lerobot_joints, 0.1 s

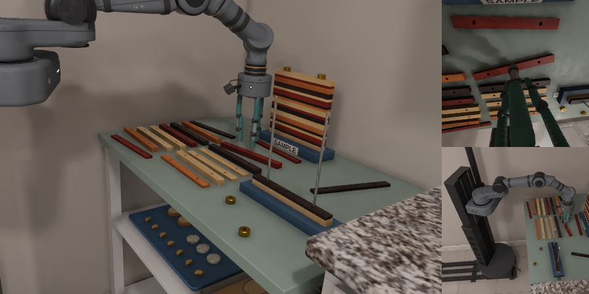R joints -27 16 74 50 -19 66 -67, 686 165 63, -1 -1 -100, 87 -49 0, 44. Torso joints 839. Base. Camera 312 -924 442, 24 91 -34, 97 -23 5
{"j1.pos": -27.1, "j2.pos": 15.8, "j3.pos": 74.1, "j4.pos": 50.2, "j5.pos": -18.7, "j6.pos": 66.0, "j7.pos": -67.1, "grip.pos": 35, "t1.pos": 838.9, "forward.pos": 0.0, "left.pos": 0.0, "turn_left.pos": 0.0}

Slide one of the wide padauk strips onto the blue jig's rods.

{"j1.pos": -28.8, "j2.pos": 17.9, "j3.pos": 77.1, "j4.pos": 48.0, "j5.pos": -18.0, "j6.pos": 64.5, "j7.pos": -67.1, "grip.pos": 35, "t1.pos": 838.7, "forward.pos": -0.2, "left.pos": -0.1, "turn_left.pos": 0.0}
